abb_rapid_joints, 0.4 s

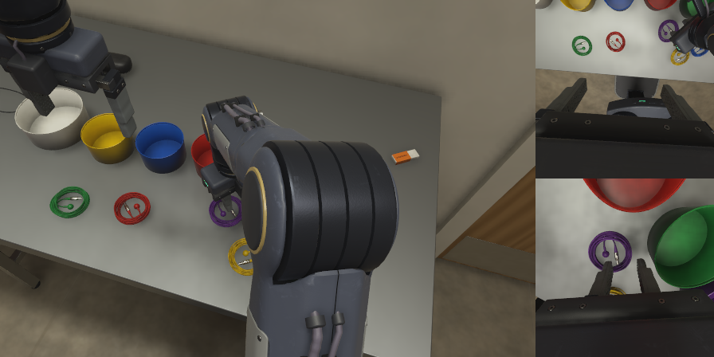R joints -31 52 -8 83 -15 55 -15, 502 0 45, 1 -1 -100, 77 -64 2, 35. L joints -21 12 2 83 -19 93 23, 413 169 314, 0 0 -100, 0 -100 0, 110. Torso joints 512. Camera 151 -139 679, 54 13 -83, 28 -96 4
T_ROB_R: MoveAbsJ [-31.4,51.7,-8.4,83.3,-15.3,54.6,-14.6], vmax, fine, tool0;
T_ROB_R: g_MoveTo 35.0;
T_ROB_L: MoveAbsJ [-21.1,11.8,1.8,83.4,-18.8,92.8,23.3], vmax, fine, tool0;
T_ROB_L: g_MoveTo 110.0;
Set_torso [512.5];

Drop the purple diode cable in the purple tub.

T_ROB_R: MoveAbsJ [-31.1,52.6,-8.5,83.7,-15.5,53.2,-14.5], vmax, fine, tool0;
